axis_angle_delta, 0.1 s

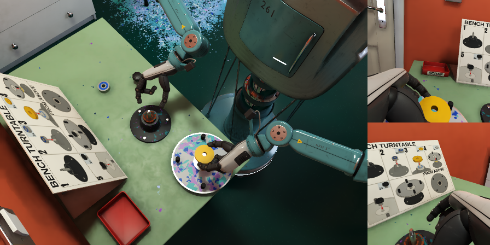R 426 -161 104, 57 41 -72, 58 -81 0, 36, tips 15 12 124, 15 82 125, 7 44 75. L 415 76 86, 25 -69 -67, -94 -34 0, 34, tips 16 -13 124, 15 -79 125, 7 -44 63. Base. Camera 666 201 899, -31 -28 -91, -73 68 4

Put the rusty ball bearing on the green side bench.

right position: 0.3 0.2 -0.8; rotation: 0.69 0.05 0.72 0.1; gripper: 3.6; thumb: 0.1 0.0 0.0; index: 0.0 0.0 0.0; middle: 0.0 0.0 0.0
left position: 0.0 0.0 0.0; rotation: 0.60 -0.03 0.80 0.1; gripper: 1.9; thumb: 0.1 -2.0 -0.3; index: 0.1 1.8 -0.3; middle: 0.0 0.0 0.0
base: 0.0 0.0 0.0
